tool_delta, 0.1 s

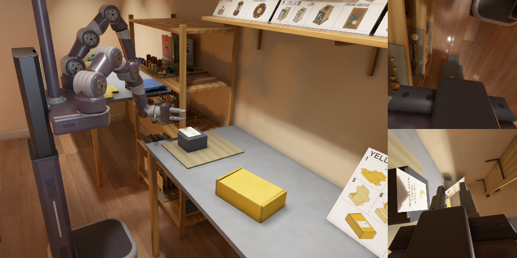R -45 584 1512, 97 0 -26, 0 -100 1, 28. L -330 574 1710, 1 100 0, -87 1 -50, 0. Base. Camera 756, 1 40 92, 100 -2 0

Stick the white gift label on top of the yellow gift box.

R500500501500500500500 L500500500500500500501 B492527503
